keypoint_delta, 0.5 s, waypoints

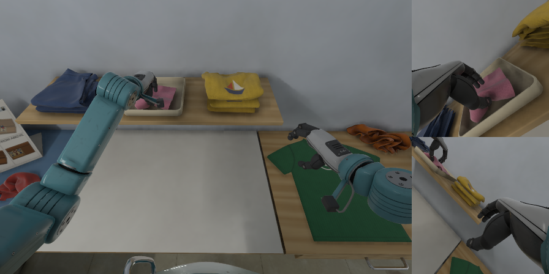R 250 415 306, -13 87 48, -23 -50 83, 59, tips 15 10 124, 21 84 125, 4 84 125. L -181 403 528, 0 93 38, -1 38 -93, 37, tips 15 -21 124, 21 -73 125, 4 -73 125. Base. Head 0 50. Camera 793, 0 76 65, 100 0 0

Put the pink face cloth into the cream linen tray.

R500500500501502496499498504t500500500i500500500m500500500 L477440469504495522507485517t500500500i500500500m500499500 E500499
